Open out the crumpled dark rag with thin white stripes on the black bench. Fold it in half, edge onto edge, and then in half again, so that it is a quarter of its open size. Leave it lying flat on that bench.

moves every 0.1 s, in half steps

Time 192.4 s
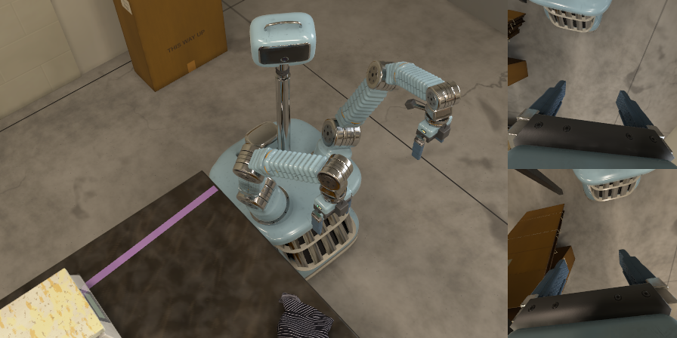C553 R536852473500600500579500561094e481835514 L616853535500600500579500562094e590835598

R500498502 L500498502
R498492502 L498492502
R498480502e502484500 L498482502e500484498
R498464500e500466500 L498466500e500466500
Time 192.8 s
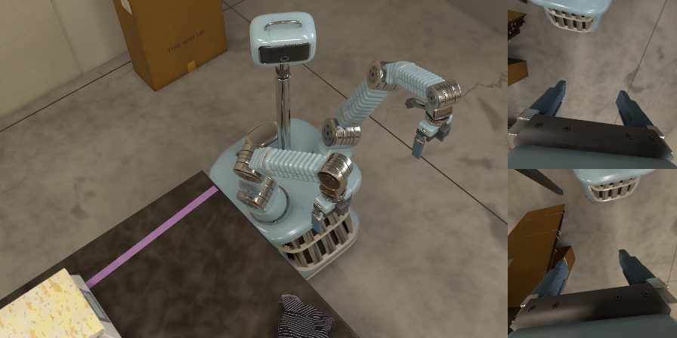C553 R536850473500600500579500562094e481834514 L616851535500600500579500562094e590834598

R500450500e500452498 L500450500e500452498
R500442500e506452498 L500440502e500452492
R500440502e508452500 L500440502e498452492
R500444502e504452502 L498444502e498452496
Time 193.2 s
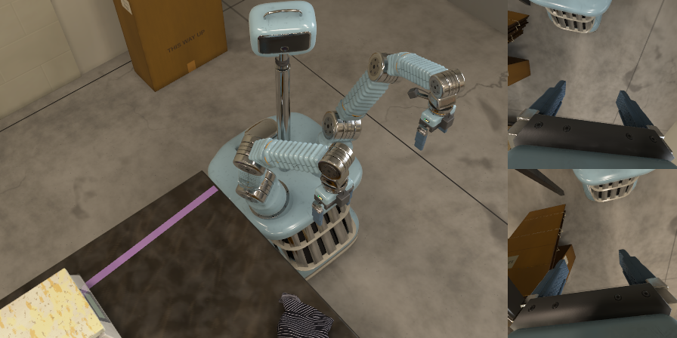C553 R536839473500600500579500561094e482825514 L616840535500600500579500562094e590825597

R498450502e500452500 L498448502e500452500
R498448502e502452500 L498448502e498452498
R498448502e500452500 L500450502e502452498
R500450502e500452498 L498450500e502454500
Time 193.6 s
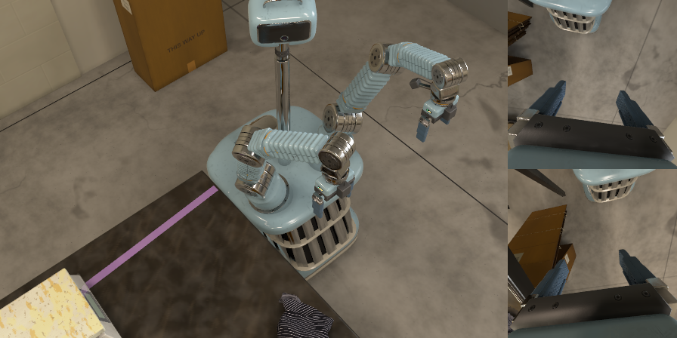C553 R536830473500600500579500562094e482815514 L616830535500600500579500562094e589815597

R500458500e494454496 L500458500e504454504
R498472500e492462498 L498470500e502462506
R498486502 L500486502
hold
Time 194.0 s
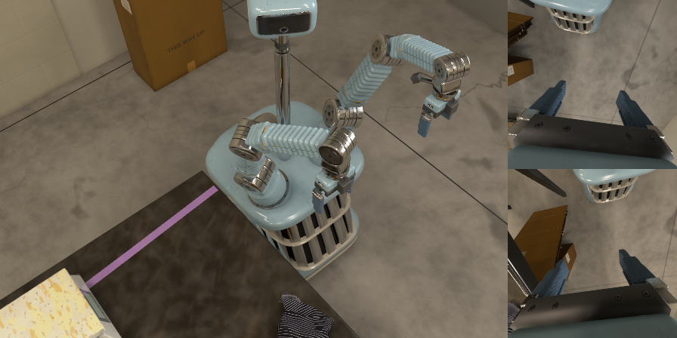C553 R536826473500600500579500561094e481807514 L616826535500600500579500562094e590807599

hold
hold
hold
R485482477488506492500
R470468451478510485500
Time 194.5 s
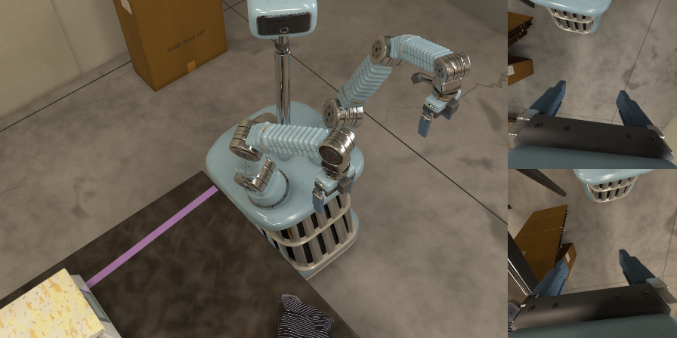C553 R535825471501600498580500561094e480808514 L616826535500600500579500562094e590808598

R458458437471514481500
R458458435471514481500
R456460434471516483500
R454462434471516483495
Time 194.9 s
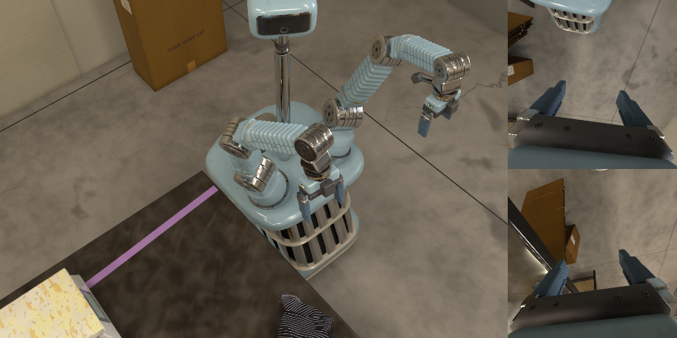C553 R527817459512597479585501553094e473807516 L616826535500600500579500562094e590808598

R450468432470518485500
R446474430472520485486
R442480428474522487500
R434482426474524489490
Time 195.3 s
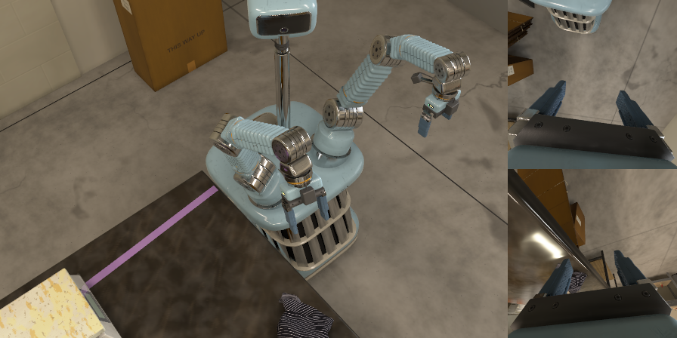C553 R517813444518590459591501541078e466807519 L616826535500600500579500562094e590808598

R433488424474524491500
R427490421474526493489
R427494421476526493500
R430494428478524493500
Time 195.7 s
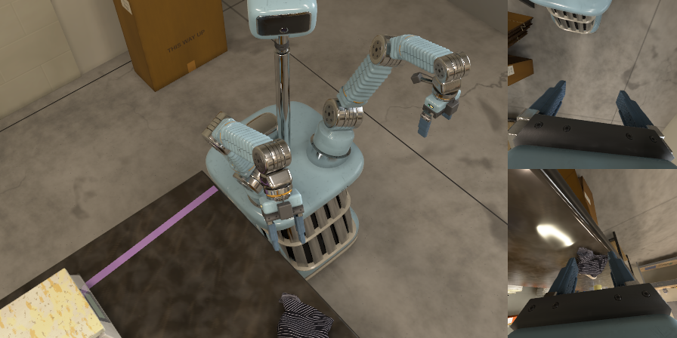C553 R503811429514581442597501524057e462807521 L616826535500600500579500562094e590808598

R456496452486516496500
R481496481494508498500
hold
hold
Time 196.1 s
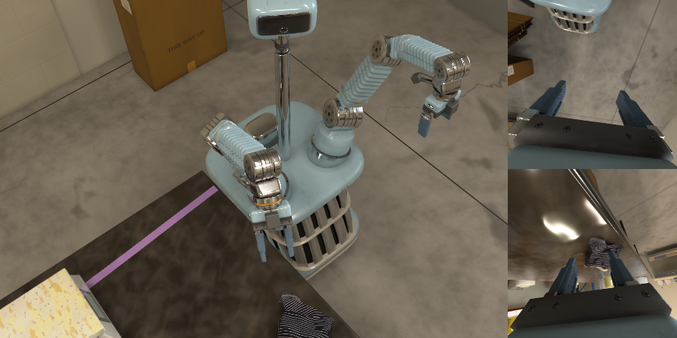C553 R497811423511577437599500517057e461808521 L616826535500600500579500562094e590808598

hold
hold
R500494504
hold
R500494504
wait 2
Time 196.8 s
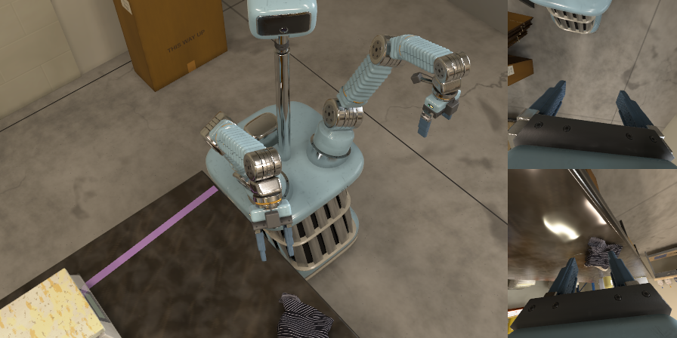C553 R497810423511577437599500517057e461807521 L616826535500600500579500562094e590808598

R509514472
R516534441502500500497
R521548419504500500500
R517546421
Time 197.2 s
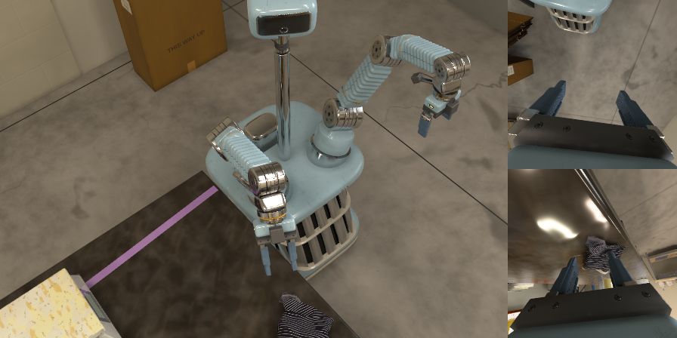C553 R500816413511578438598500517054e466808515 L616826535500600500579500562094e590808598

R514546434502500500500
R512546452
R507548474
R500546492
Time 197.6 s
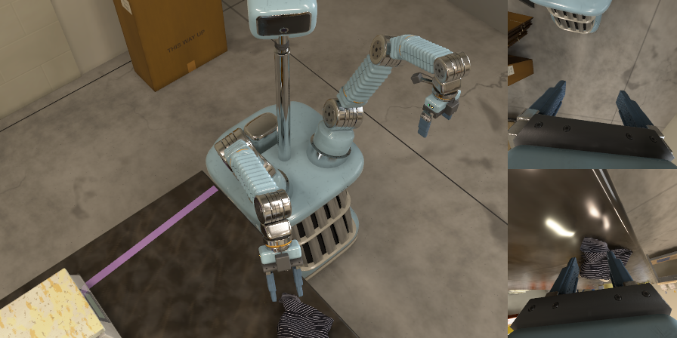C553 R502826403511579439598500517054e471811508 L616826535500600500579500562094e590808598

R500528502
R500510504
hold
hold
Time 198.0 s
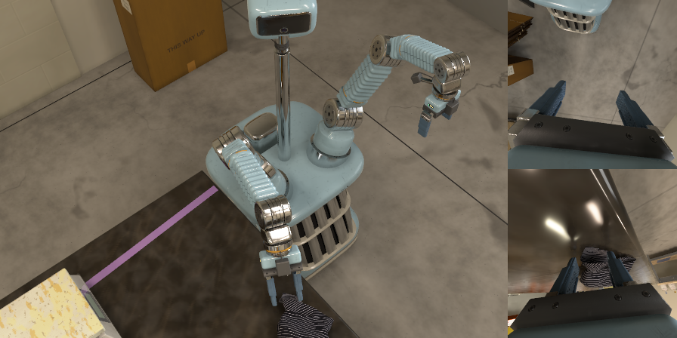C553 R502830403511578439598500517054e469810510 L616826535500600500579500562094e590808598

hold
R500498502
R500500502
R500502502
R500502502
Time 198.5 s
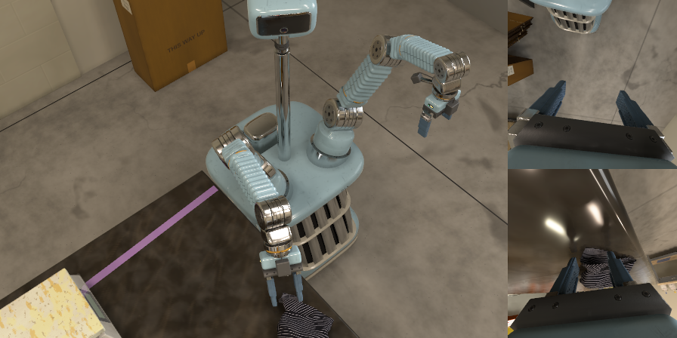C553 R502831403511578439598500517054e469810510 L616826535500600500579500562094e590808598

R500502502
R498502502
R498502502
R500504502
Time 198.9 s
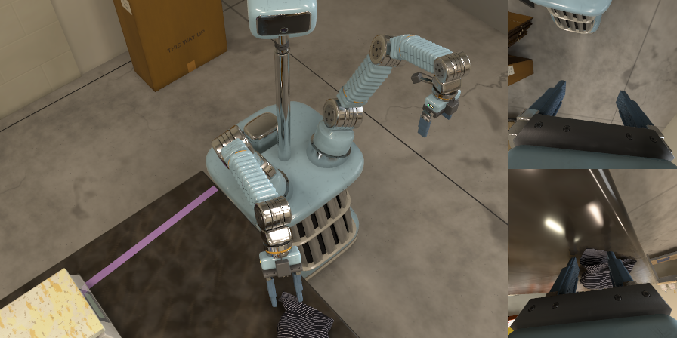C553 R502832403511578439598499517054e469810510 L616826535500600500579500562094e590808598

R500504502
R500502502502500502495
hold
R500502500502500502495
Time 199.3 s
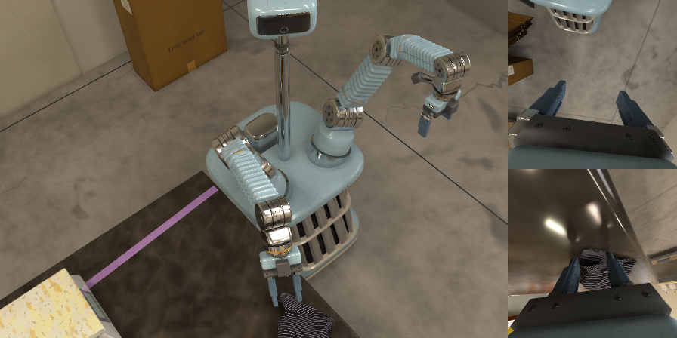C553 R502832403511578439599499517044e469810510 L616826535500600500579500562094e590808598

hold
R498502500500500502495
hold
R498502502500500502495
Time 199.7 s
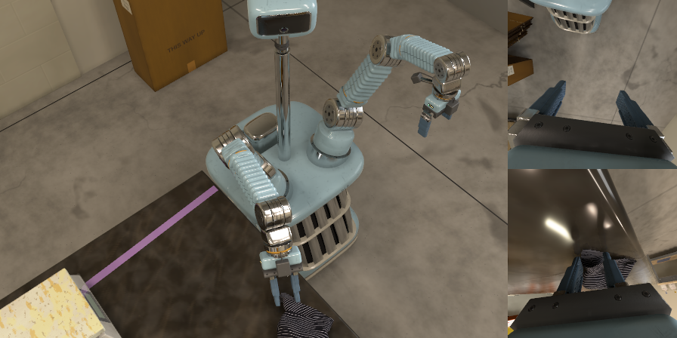C553 R502832403511578439599500517034e469810510 L616826535500600500579500562094e590808598

hold
R498502502500500500497
hold
R498502500502500502495
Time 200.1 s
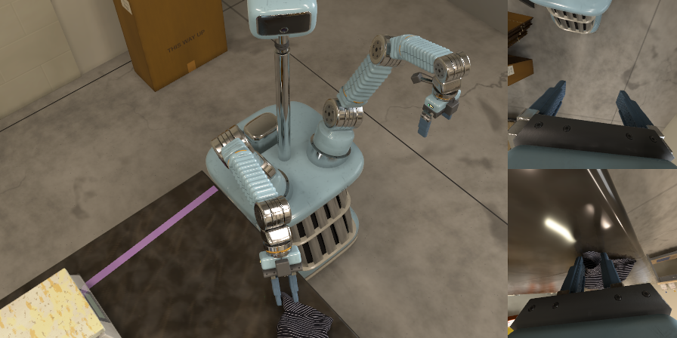C553 R502832403511578439599499517026e468810510 L616826535500600500579500562094e590808598

R500502500502500502500
R500502500500500502495
R500504502500500500500
R498502502500500500495
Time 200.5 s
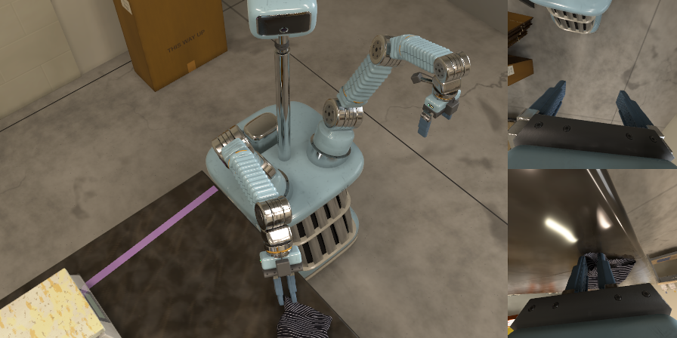C553 R503832403511578439599499517016e469810510 L616826535500600500579500562094e590808598

hold
R498502500502500502497
hold
R498504500500500502496
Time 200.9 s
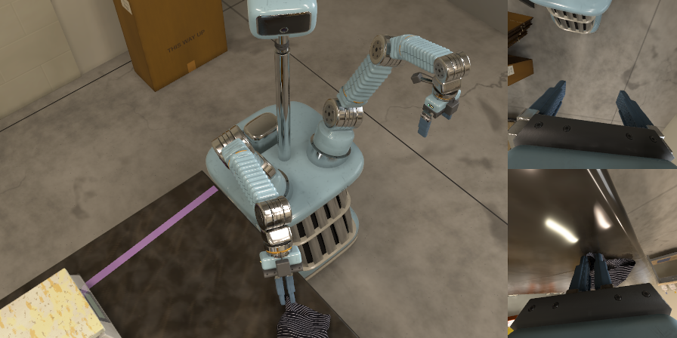C553 R502832403511578439599500517009e469810510 L616826535500600500579500562094e590808598

hold
R498502500500500500497
hold
R498502500502500500497
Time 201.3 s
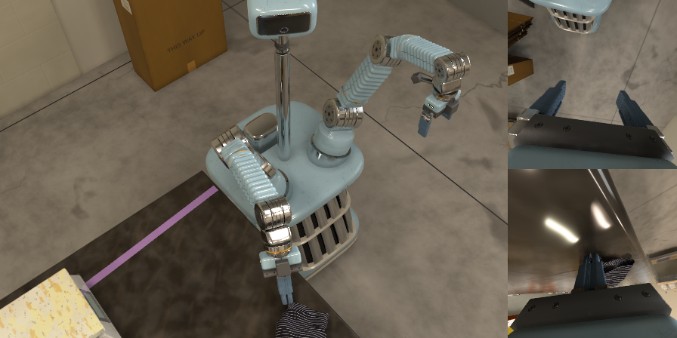C553 R502832403511578439598500517003e469810510 L616826535500600500579500562094e590808598

hold
hold
R500502502500500502504
hold
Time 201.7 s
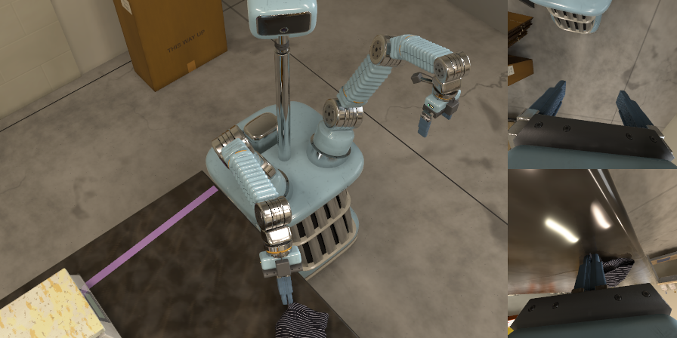C553 R502832403511578439598500517003e469810510 L616826535500600500579500562094e590808598

hold
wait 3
R506474510496498498500 L496506496488508500500
R511444520488494498500 L494516490476518499496
R515418529482494495500 L492520488468522501500
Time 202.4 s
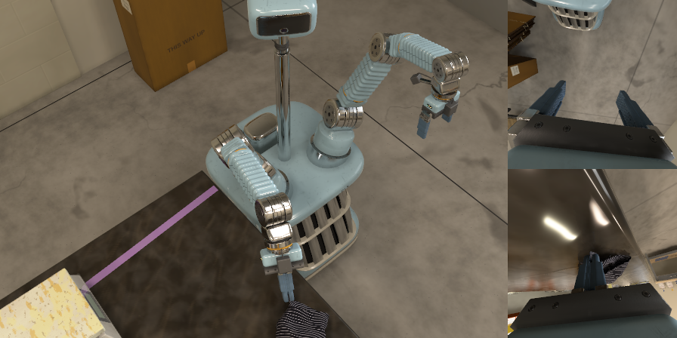C553 R504827404512576436598500519003e468809512 L616827534500600493582504557094e589807603

R515418529482494495500 L492518488468524501494
R515420527484494495500 L494518486468524501500
R517420527484492495500 L492518486468524501500
R515420529482494495500 L492518488468522501500
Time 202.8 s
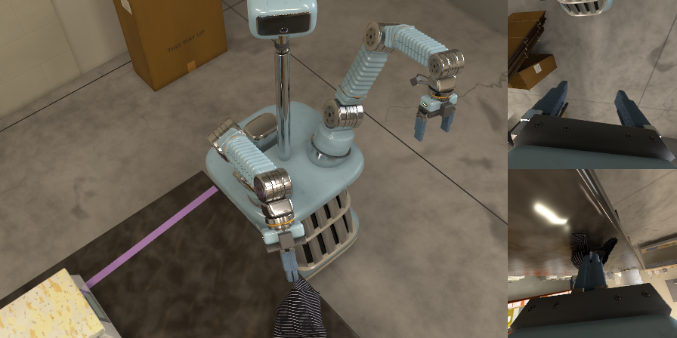C553 R507812410517568429597499523003e466808516 L614832531496596473590515541088e587807614

R517422529482494495500 L492518488468522501495
R519424533484494495500 L492518488468522501500
R521430535486494498500 L492518488468522499500
R523436541486494498500 L490516488468522499500
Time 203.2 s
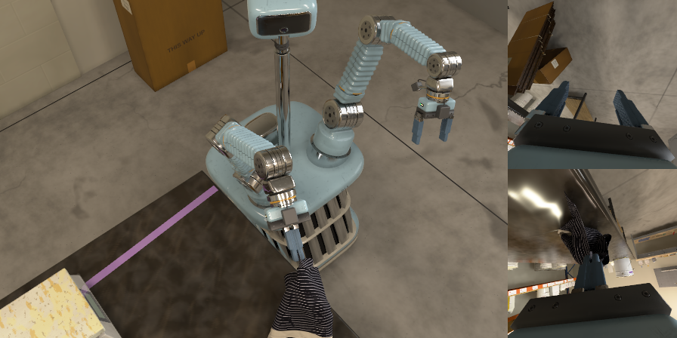C553 R510798415522560423596499527003e465807518 L613836528490588454595522523083e584807623

R527440545486492496500 L490518490470524501496
R530446549486492496500 L490518490470524501500
R534452553488492496500 L490518492468524501500
R536458557490494498500 L490518492468522501500
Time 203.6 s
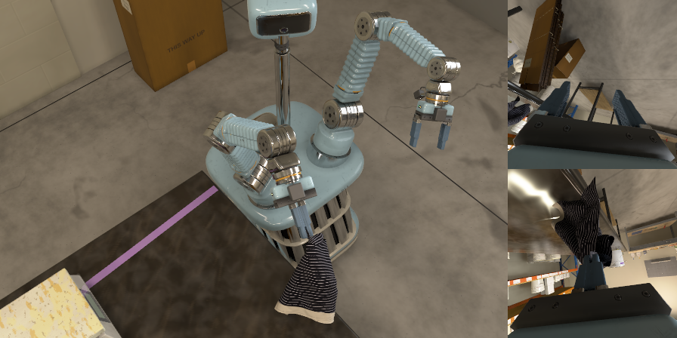C553 R516787425527552419595500532003e463807522 L611840525481577439597525502079e581808629

R538464561492494498500 L490518494468522501496
R540470563492494496500 L488520492470524501500
R540470567492492496500 L488518494470524501500
R542472567492492496500 L488518494470524499500
